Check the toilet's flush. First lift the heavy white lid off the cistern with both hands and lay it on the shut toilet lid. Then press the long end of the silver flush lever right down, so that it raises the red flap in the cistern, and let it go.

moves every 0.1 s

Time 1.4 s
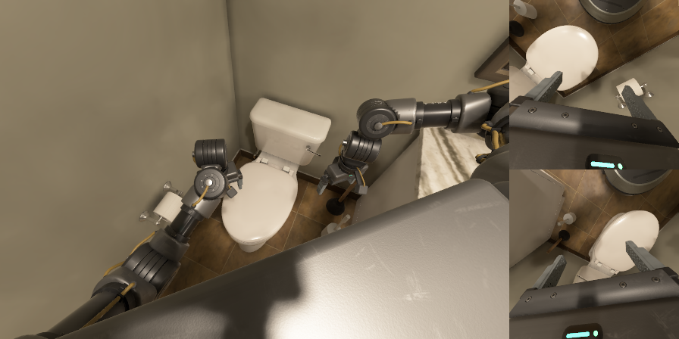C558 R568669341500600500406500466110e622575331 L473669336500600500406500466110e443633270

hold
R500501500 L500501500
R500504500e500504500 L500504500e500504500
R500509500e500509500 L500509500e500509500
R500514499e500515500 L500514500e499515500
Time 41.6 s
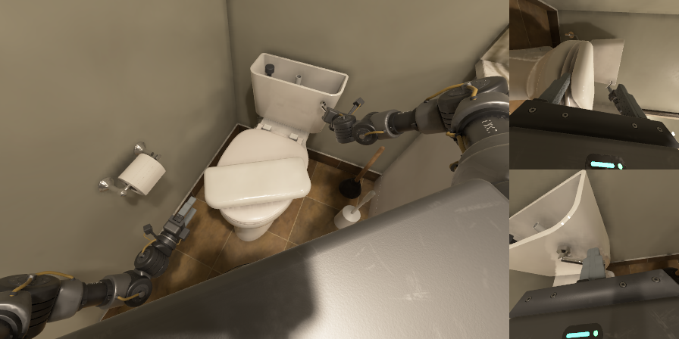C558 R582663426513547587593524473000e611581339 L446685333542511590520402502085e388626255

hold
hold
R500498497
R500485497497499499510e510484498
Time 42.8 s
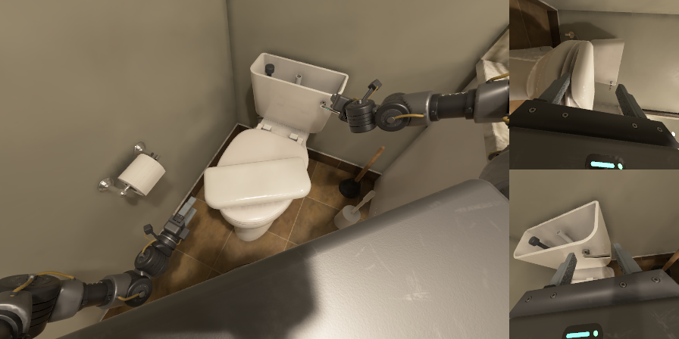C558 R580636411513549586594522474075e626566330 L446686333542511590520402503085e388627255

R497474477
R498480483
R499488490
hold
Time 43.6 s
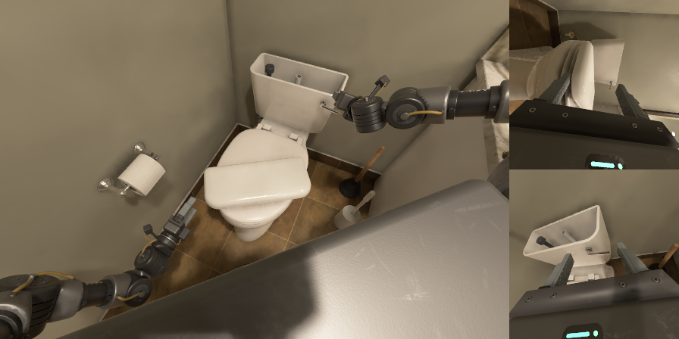C558 R579629405513549586594523474080e631563325 L446686333542511590521402503085e388627255

hold
hold
hold
hold
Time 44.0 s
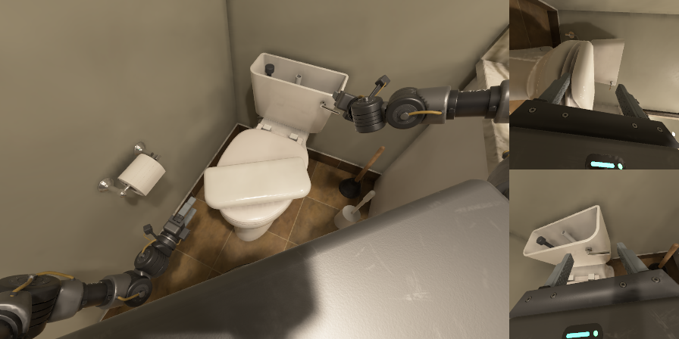C558 R579629405513549586594523474080e631563325 L446686333542511590521402503085e388627255

hold
hold
hold
hold
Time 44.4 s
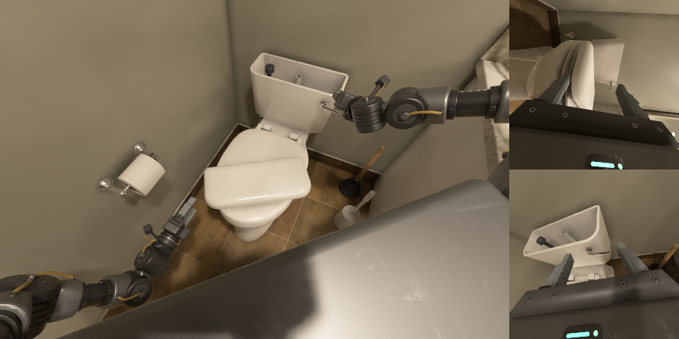C558 R579629405513549586594523474080e631563325 L446686333542511590521402503085e388627255

hold
hold
hold
hold
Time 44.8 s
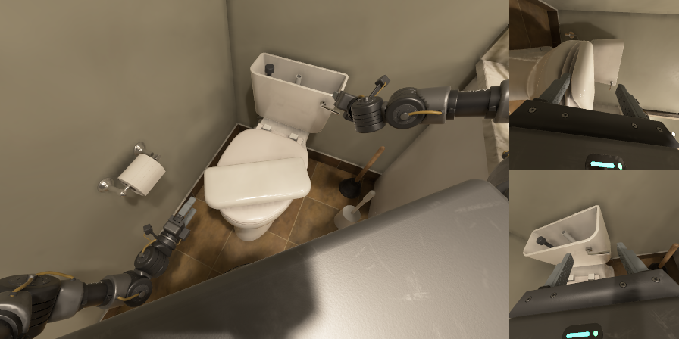C558 R579629405513549586594523474080e631563325 L446686333542511590521402503085e388627255

done
